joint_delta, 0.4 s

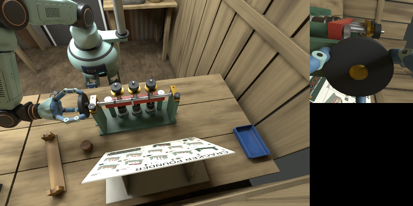R joints 24 49 92 71 105 -130, 462 21 188, 0 100 0, 40 0 92, 89, tips 0 -56 146, 44 26 146, -44 24 146. Torso joints 238. Base. Camera 829 218 685, -55 14 -82, 19 98 4

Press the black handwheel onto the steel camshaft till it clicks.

R502499499498500500532t500486500i516510500m486509500 B500500500
